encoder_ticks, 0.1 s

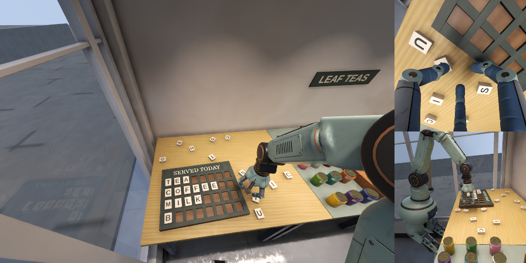R joints -1 13 123 1 34 -23, 371 8 71, 0 1 -100, 92 40 1, 43, tips 0 -29 147, 26 14 147, -25 15 147. Torso joints 173. Base. Camera 62 220 671, 74 9 -66, 12 -99 0
2039,2190,3442,2058,2433,1781,43,0,-29,147,26,14,147,-25,15,147,173,0,0,2048

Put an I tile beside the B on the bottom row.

2129,2226,3384,2077,2451,1667,43,0,-29,147,26,14,147,-25,15,147,173,0,0,2048
